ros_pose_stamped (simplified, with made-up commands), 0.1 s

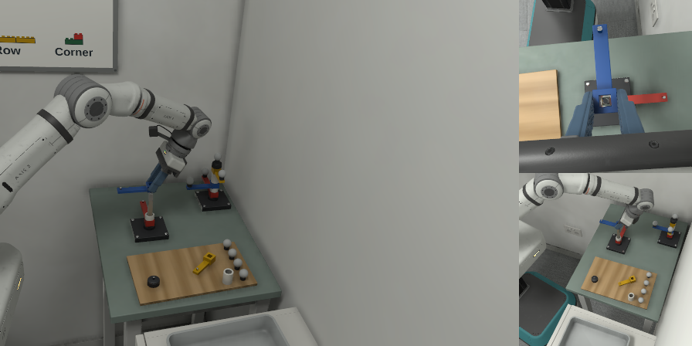R 478 399 163, -50 -9 -86, -17 98 -1, 25. Camera 438 -899 968, 23 84 -49, 97 -18 14
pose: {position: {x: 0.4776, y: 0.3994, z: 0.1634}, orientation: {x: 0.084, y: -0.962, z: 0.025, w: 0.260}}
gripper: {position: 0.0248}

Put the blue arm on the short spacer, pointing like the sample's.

pose: {position: {x: 0.4777, y: 0.3994, z: 0.1484}, orientation: {x: 0.084, y: -0.962, z: 0.026, w: 0.260}}
gripper: {position: 0.0000}
